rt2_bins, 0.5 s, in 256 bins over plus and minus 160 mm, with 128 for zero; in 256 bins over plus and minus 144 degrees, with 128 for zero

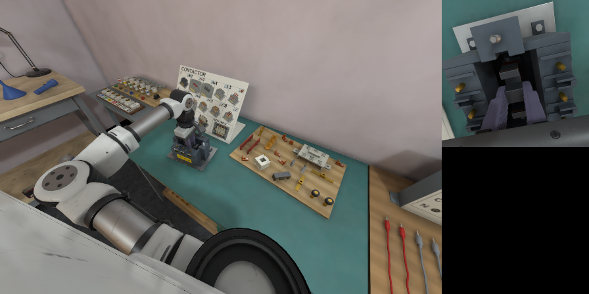R 643 316 62, 0 0 -100, -100 9 0, 22. Base. Head 20 47. Camera 245 27 551, 64 23 -73, 34 -94 0

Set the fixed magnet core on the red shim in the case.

0 128 128 125 128 128 128 225 128 128 128 128 128
